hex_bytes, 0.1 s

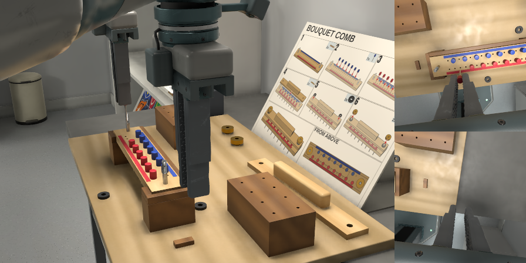R -12 257 523, 0 100 0, 35 0 -94, 18. L -150 266 908, 0 100 0, 35 0 -94, 11. Camera 441, -1 35 94, 100 3 0

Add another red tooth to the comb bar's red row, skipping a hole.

800800800800800800DCB800807838800800800FFF
